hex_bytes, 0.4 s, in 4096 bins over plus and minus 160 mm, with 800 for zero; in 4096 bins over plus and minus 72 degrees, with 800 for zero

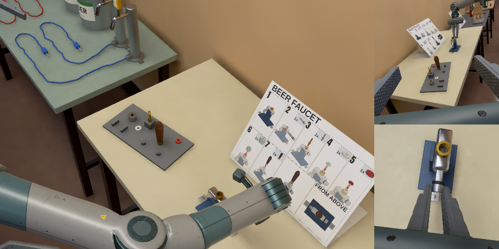R 136 1122 694, -24 91 35, 81 -1 59, 17. L -576 880 1246, 87 16 -46, -48 9 -87, 128. Base. Camera 1209, 0 73 68, 100 0 0

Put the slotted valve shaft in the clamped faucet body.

86E803833800800800FFF800800800800800800000800800800
